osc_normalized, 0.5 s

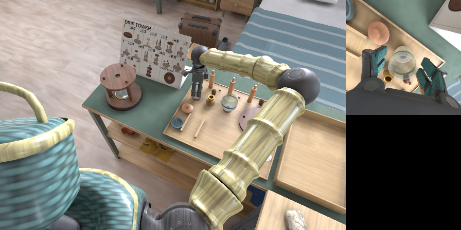R 808 -300 92, -1 0 -100, 99 -15 -1, 84. Camera 1 -215 1065, 54 3 -84, 3 -100 -2

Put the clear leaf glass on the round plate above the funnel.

[-0.002, 0.001, -0.006, 0.000, 0.000, 0.000, 0.21]
